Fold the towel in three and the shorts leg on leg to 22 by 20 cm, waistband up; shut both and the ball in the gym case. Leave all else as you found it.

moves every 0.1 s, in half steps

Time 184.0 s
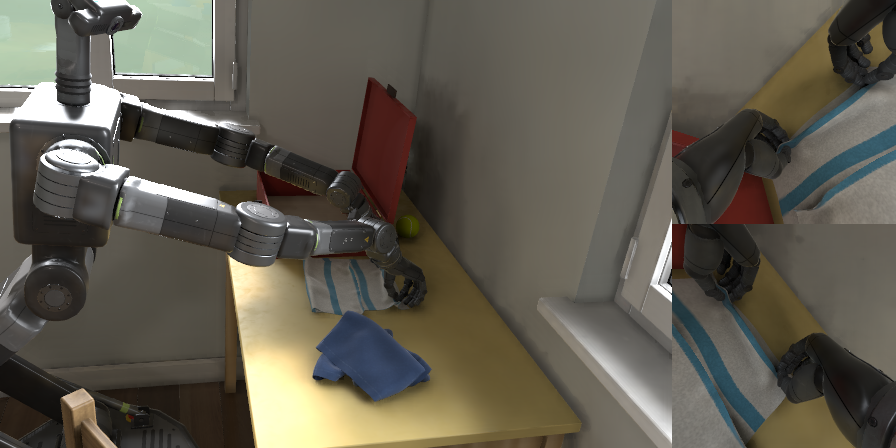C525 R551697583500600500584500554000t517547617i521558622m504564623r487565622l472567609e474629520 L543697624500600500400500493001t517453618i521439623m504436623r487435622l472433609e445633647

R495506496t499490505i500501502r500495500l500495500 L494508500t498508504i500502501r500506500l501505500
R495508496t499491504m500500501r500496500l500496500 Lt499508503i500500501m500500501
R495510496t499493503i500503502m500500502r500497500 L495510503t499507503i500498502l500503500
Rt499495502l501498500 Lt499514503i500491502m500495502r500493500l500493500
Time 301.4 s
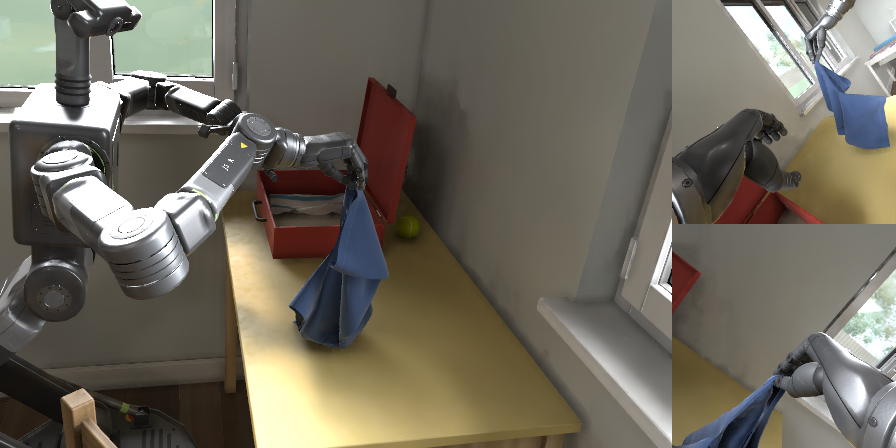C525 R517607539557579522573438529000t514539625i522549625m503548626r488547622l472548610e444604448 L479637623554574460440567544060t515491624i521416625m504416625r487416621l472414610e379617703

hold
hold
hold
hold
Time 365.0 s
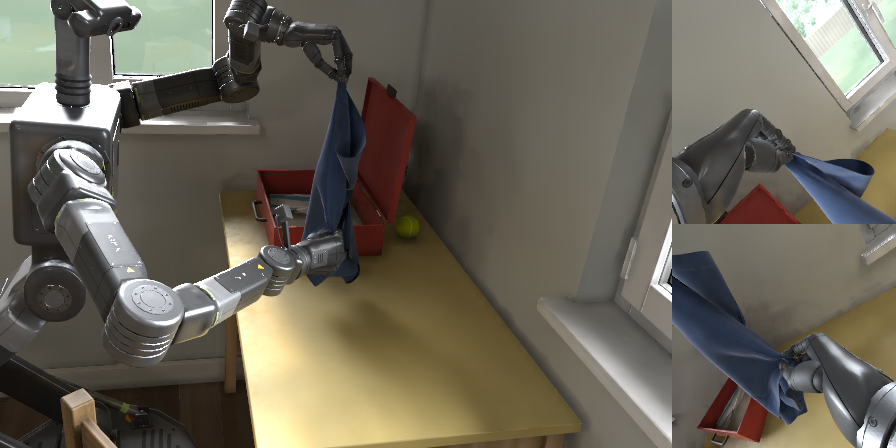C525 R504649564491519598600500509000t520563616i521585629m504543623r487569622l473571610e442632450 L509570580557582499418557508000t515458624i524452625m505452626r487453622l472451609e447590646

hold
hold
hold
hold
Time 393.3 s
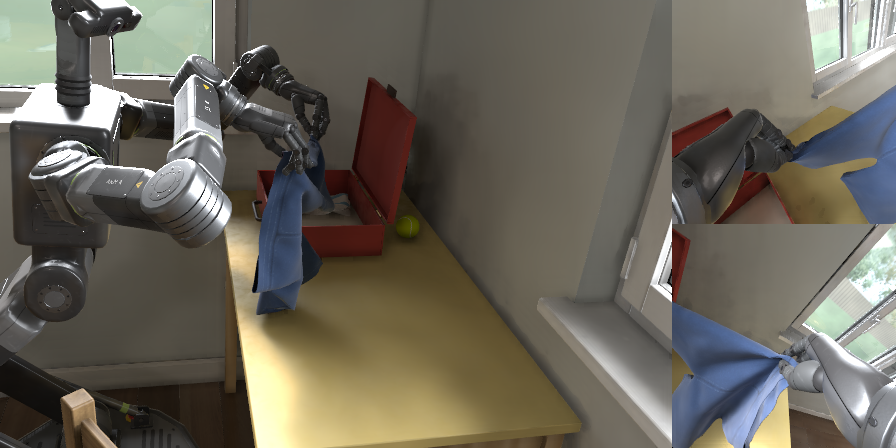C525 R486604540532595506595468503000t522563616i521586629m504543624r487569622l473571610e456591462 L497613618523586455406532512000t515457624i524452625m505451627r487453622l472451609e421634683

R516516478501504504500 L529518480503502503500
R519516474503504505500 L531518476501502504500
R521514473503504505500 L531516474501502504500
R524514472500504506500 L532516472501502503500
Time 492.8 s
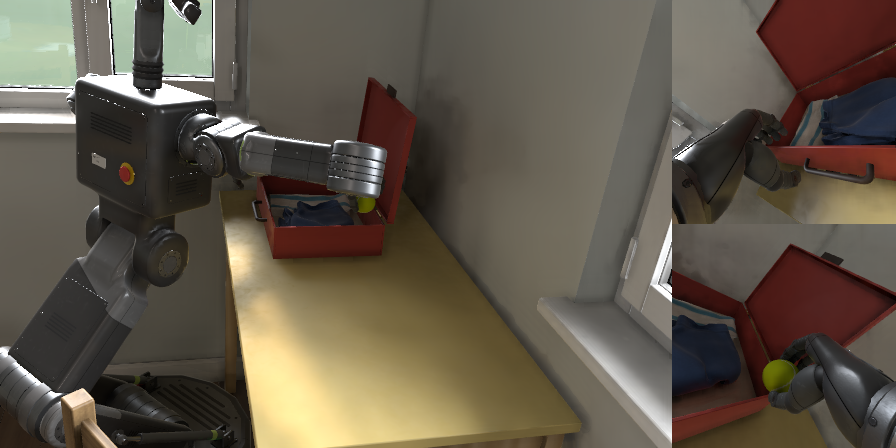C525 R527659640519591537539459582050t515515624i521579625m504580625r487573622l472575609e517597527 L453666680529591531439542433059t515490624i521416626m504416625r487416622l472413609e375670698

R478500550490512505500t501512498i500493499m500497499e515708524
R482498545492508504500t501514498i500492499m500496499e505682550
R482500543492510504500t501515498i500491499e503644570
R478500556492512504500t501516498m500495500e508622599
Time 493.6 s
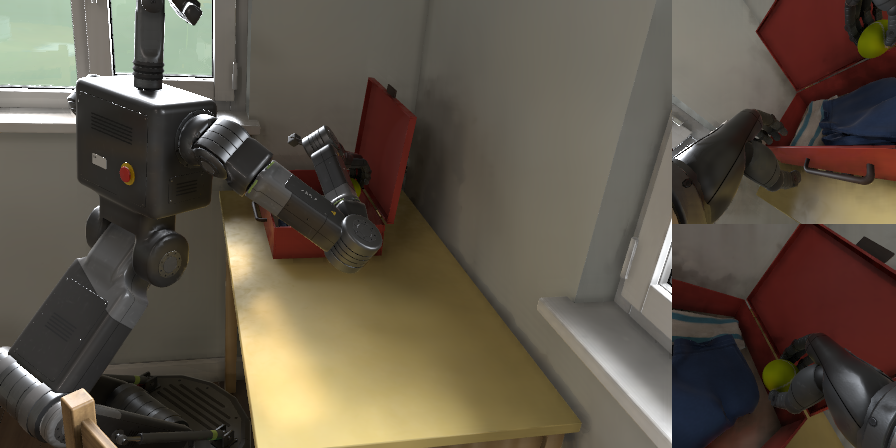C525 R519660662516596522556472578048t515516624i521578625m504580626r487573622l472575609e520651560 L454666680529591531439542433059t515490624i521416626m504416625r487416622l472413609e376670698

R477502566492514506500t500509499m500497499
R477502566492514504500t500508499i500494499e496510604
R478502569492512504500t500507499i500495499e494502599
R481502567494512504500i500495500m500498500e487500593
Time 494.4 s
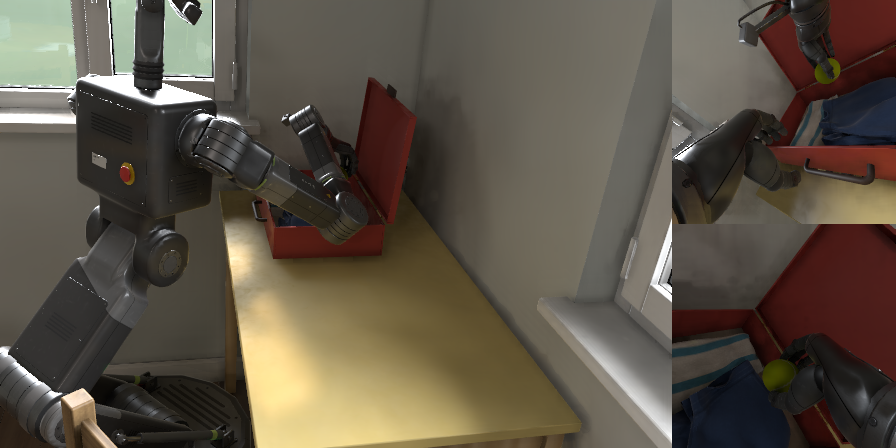C525 R512663689512599510571485569049t515515624i521578625m504580625r487573622l472575609e515655599 L454666680529591531439542433059t515490624i521416626m504416625r487416622l472413609e376670698

R480506563496510505500
R481508561497510503500t501512498
R479510560497508503500
R478514556499508504500
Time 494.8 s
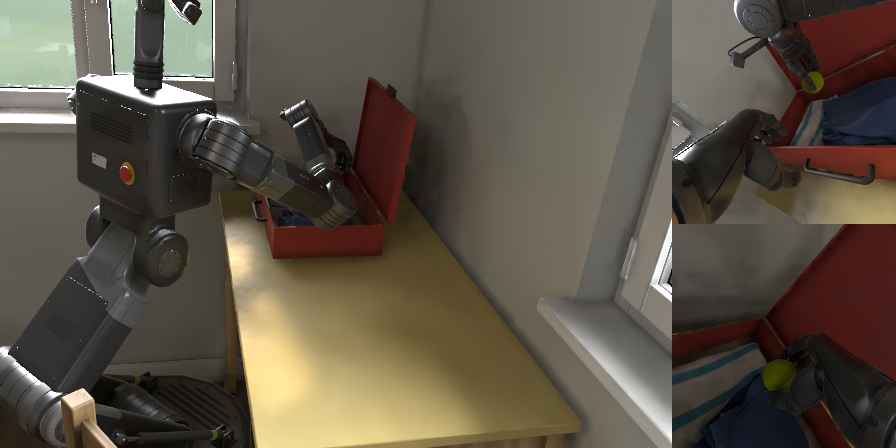C525 R508665700509599507575488565049t515516624i521578625m504580625r487573622l472575609e509654613 L454666680529591531439542433059t515490624i521416626m504416625r487416622l472413609e376670698

R479516554499508502500
R480518550499508502500
R483516545497506501500
R486518537499506502500
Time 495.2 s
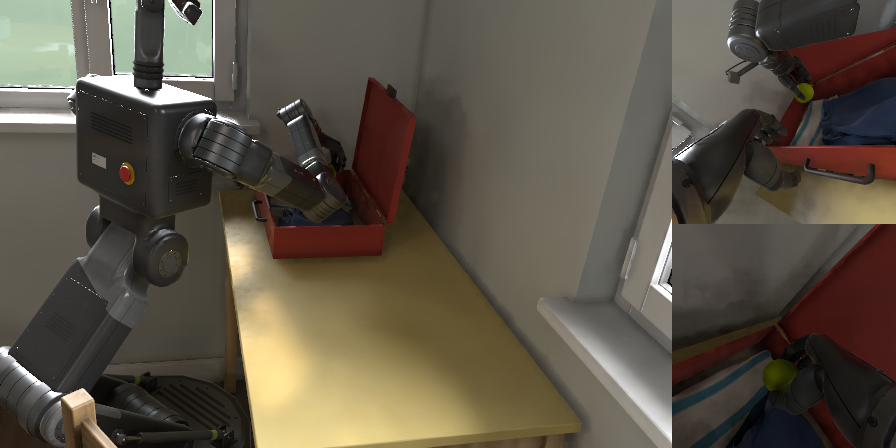C525 R505669710508600505578491562049t515516624i521578625m504580625r487573622l472575609e503653622 L454666680529591531439542433059t515490624i521416626m504416625r487416622l472413609e376670698

R490518530499506502500
R492518525499504502500
R494518519499504502500
R496520513499504502500
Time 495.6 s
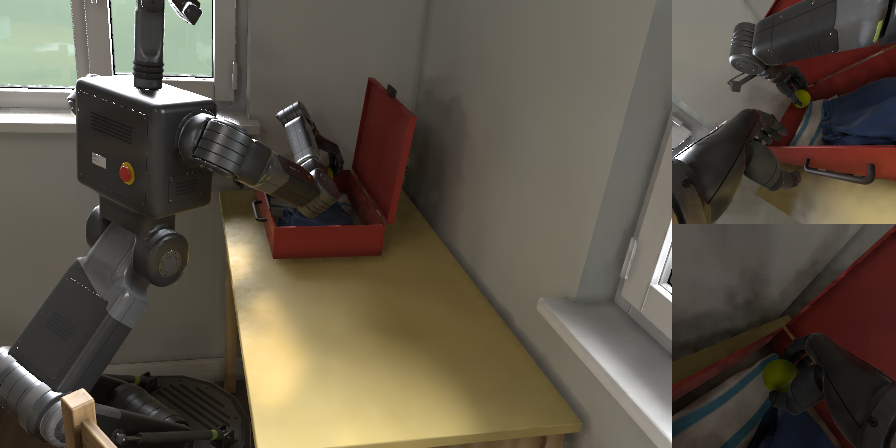C525 R503673716506600504581493559049t515516624i521578625m504580625r487573622l472575609e499652626 L453666680529591531439542433059t515490624i521416626m504416625r487416622l472413609e376670698

R497522510499504502500
R498524506499504502500e494500504
R499524504
R499520504500504500500
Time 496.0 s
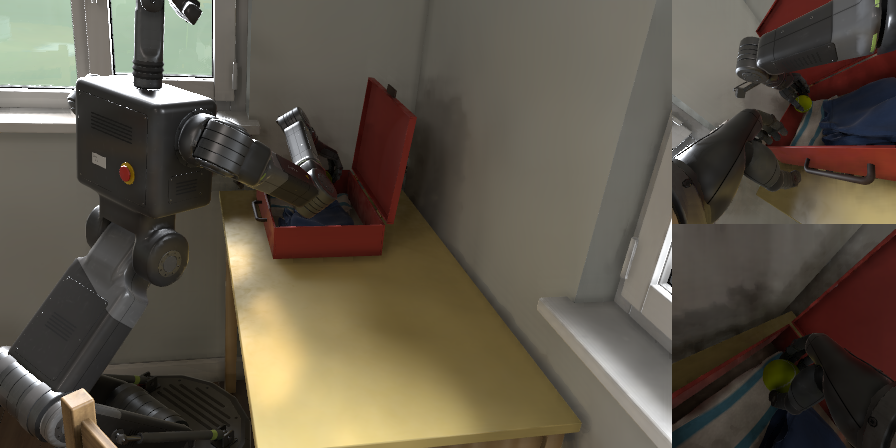C525 R503679718505600503582494557049t515516624i521578625m504580625r487573622l472575609e497653627 L453666680529591531439542433059t515490624i521416626m504416625r487416622l472413609e376670698

R497518501
R497510501
hold
hold
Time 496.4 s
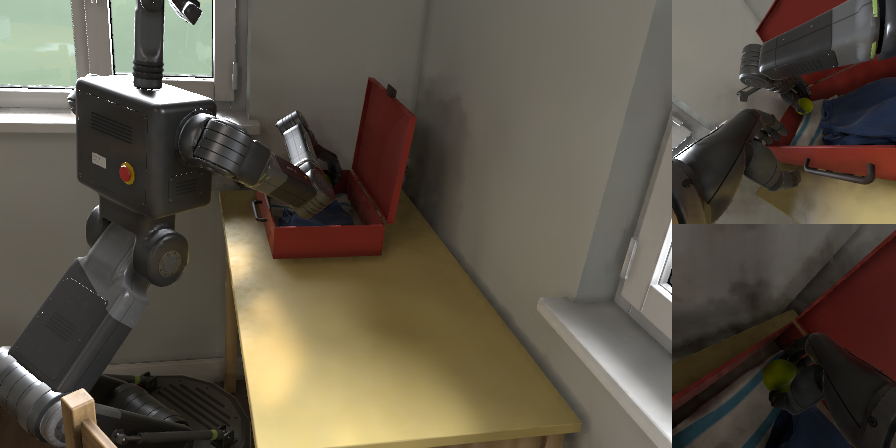C525 R503681718505600503583494556049t515516624i521578625m504580625r487573622l472575609e496654628 L453666680529591531439542433059t515490624i521416626m504416625r487416622l472413609e376670698

Rt502511499i499492499
hold
hold
R501496496
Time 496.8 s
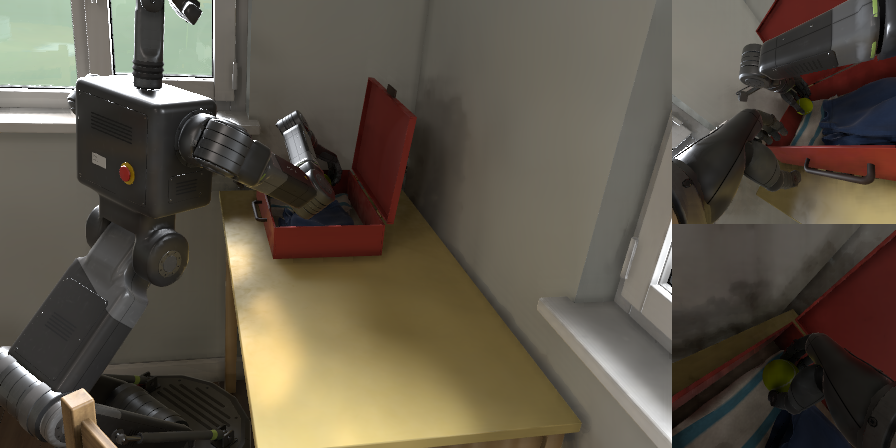C525 R503681718505600503583494556049t516516624i521578625m504580625r487573622l472575609e496654628 L453666680529591531439542433059t515490624i521416626m504416625r487416622l472413609e376670698

hold
Rt500511499
hold
hold
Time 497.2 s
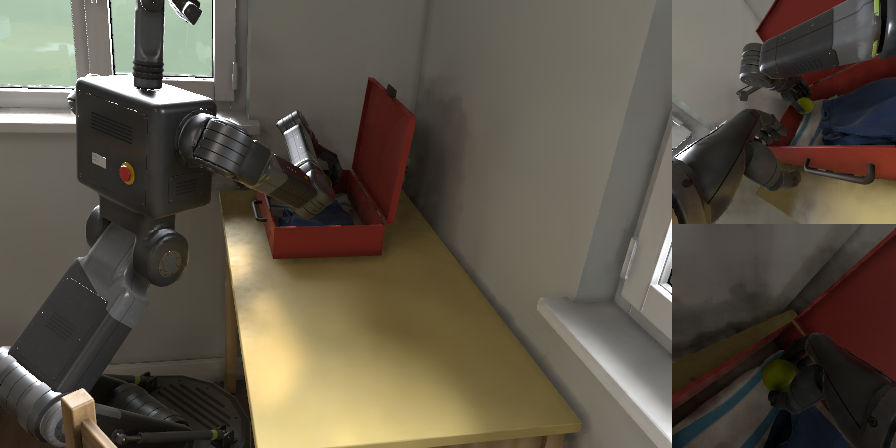C525 R503681718505600503583494556049t516515624i521578625m504580625r487573622l472575609e496654627 L453666680529591531439542433059t515490624i521416626m504416625r487416622l472413609e376670698

Rt500511499i500493499
Re519480500
Rt500510499e535460501
Re542448501
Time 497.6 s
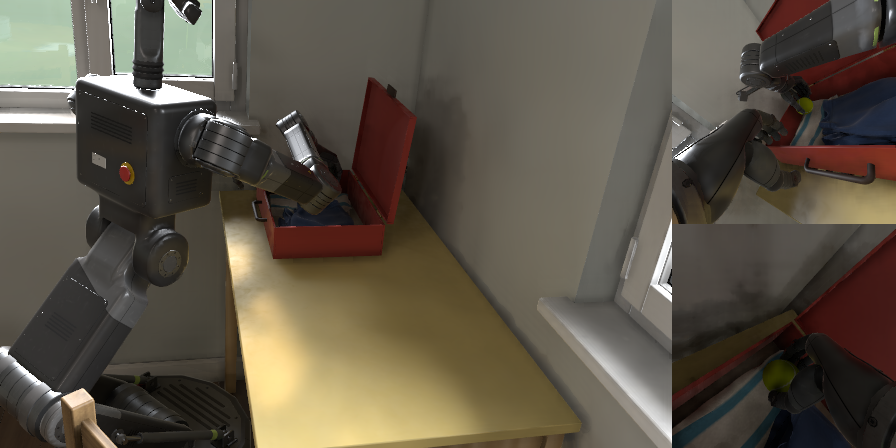C525 R503681718505600503583494556049t515515625i521578625m504580625r487573622l472575609e499650627 L453666680529591531439542433059t515490624i521416626m504416625r487416622l472413609e376670698

Rm501497500e537448501
Re533446502
Re530444503
Re524446503
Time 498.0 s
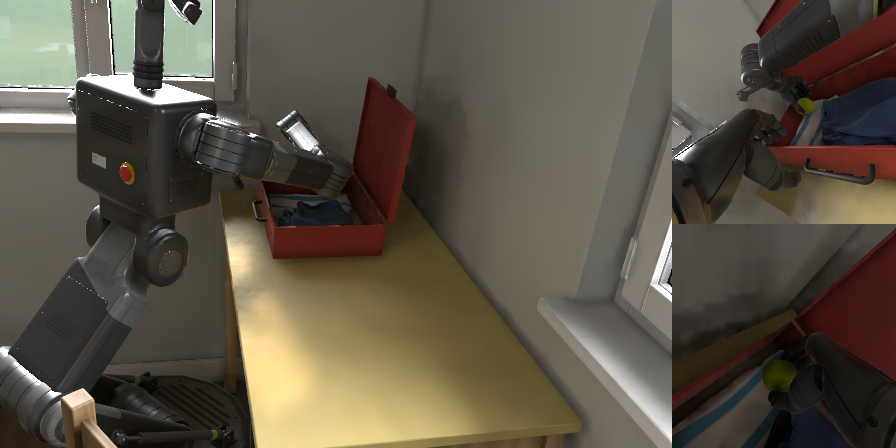C525 R503681718506600503583494556049t515515625i521578625m505580626r487573622l472575609e506640628 L454666680529591531439542433059t515490624i521416626m504416625r487416622l472413609e376670698

R499496497499500502500t500509499i500494499
hold
hold
hold
hold
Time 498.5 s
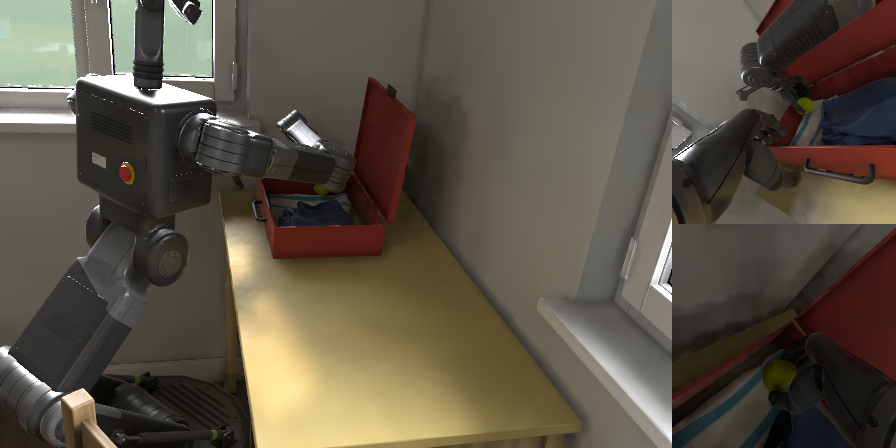C525 R503681718505600503583495556049t515515624i521578625m505580626r487573622l472575609e508636628 L454666680529591531439542433059t515490624i521416626m504416625r487416622l472413609e376670698

R499504497
R499508497
R501510498t501510499
R500508500
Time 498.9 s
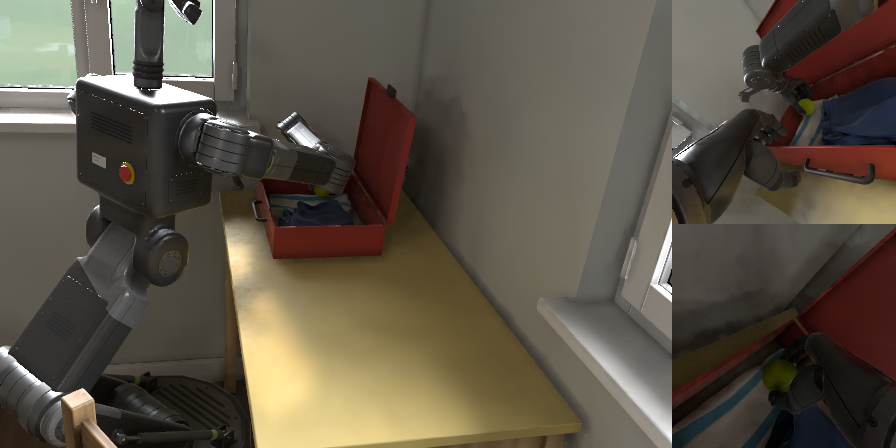C525 R503682718505600503583495556049t515515624i521578625m505580626r487573622l472575609e508636628 L454666680529591531439542433059t515490624i521416626m504416625r487416622l472413609e376670698

R498508499
R499510497
R499510497
R501510498
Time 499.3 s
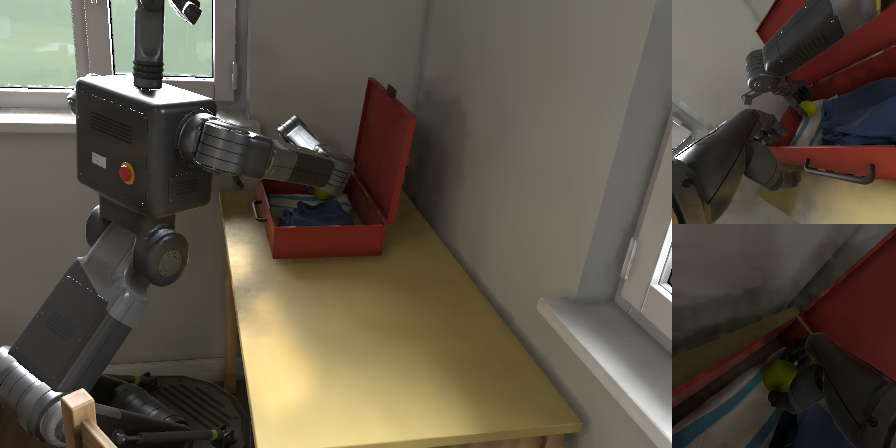C525 R503685718505600502583495556049t515515625i521579625m505580626r487573622l472575609e507638628 L453666680529591531439542433059t515490624i521416626m504416625r487416622l472413609e376670698

R499508497
R499508497
R499508497t501511499m499496499
R500508500
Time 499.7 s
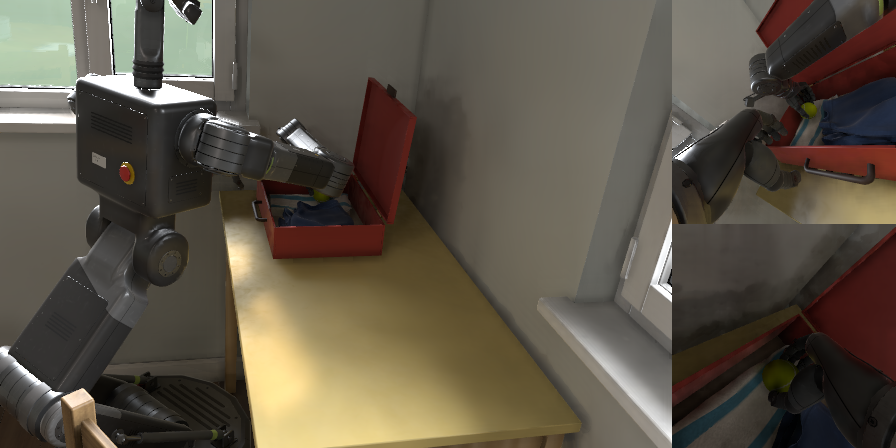C525 R503687718505600502583495556049t515515625i521579625m504580626r487573622l472575609e507639627 L454666680529591531439542433059t515490624i521416626m504416625r487416622l472413609e376670698

R500508500
R501510498
R499510497
R499496497
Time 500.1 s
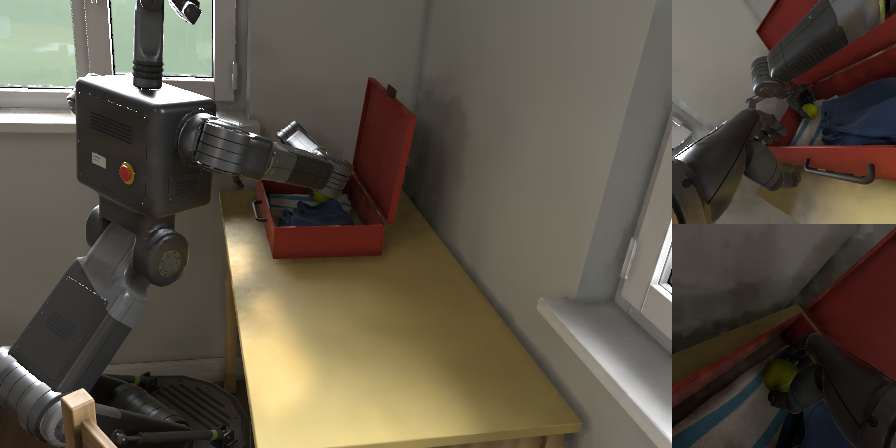C525 R503688718505600503583494556049t515515625i521579625m504580625r487573622l472575609e506640627 L453666680529591531439542433059t515490624i521416626m504416625r487416622l472413609e376670698

hold
hold
hold
hold
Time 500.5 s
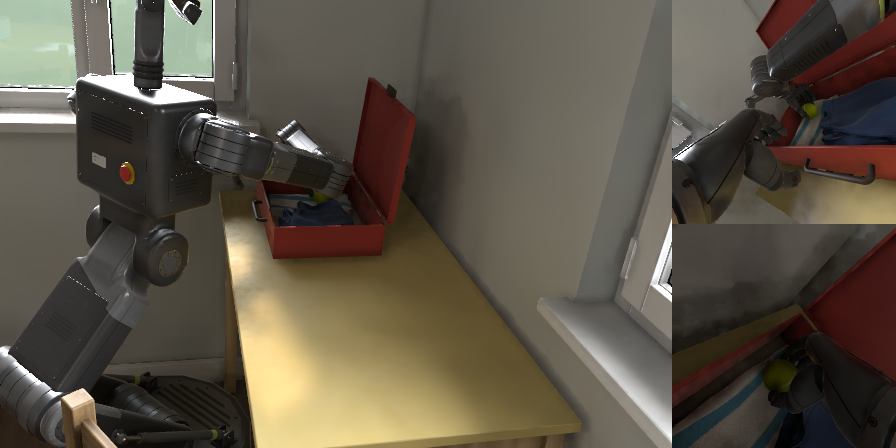C525 R503688718505600503583495556049t515515625i521579625m504580625r487573622l472575609e506640627 L454666680529591531439542433059t515490624i521416626m504416625r487416622l472413609e376670698

Rt500510499
Rt500507499i500495500m501498500
Rt500502500i500499500m500499500
Rt500499500i500501500m500501500r500501500l500501500
Rt500499500i500501500r500502500l500502500
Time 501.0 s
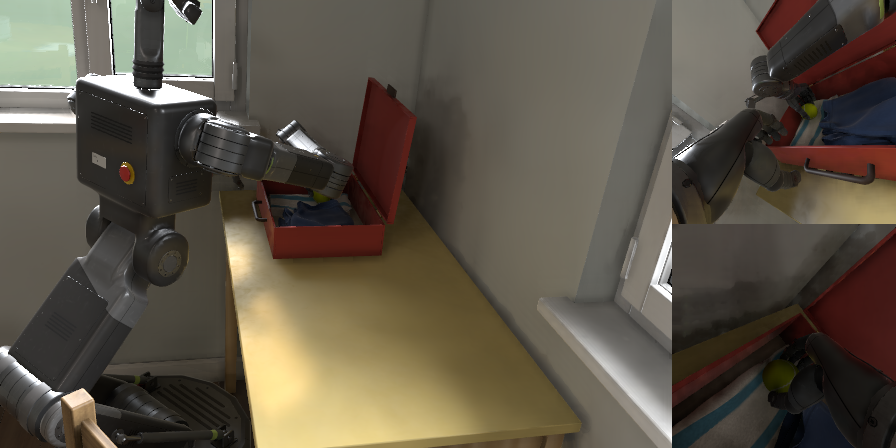C525 R503688718505600503583495556052t515513625i521580625m504581626r487573622l472575609e506640627 L454666680529591531439542433059t515490624i521416626m504416625r487416622l472413609e376670698

Rt500498500i500502500m500502500r500503500l500503500
Rt500498500i500502500m500503500r500503500l500503500
Rt500493500i500506500m500506500r500508500l500508500
Rt500494500r500512500l500511500
Rt500497500m500502500
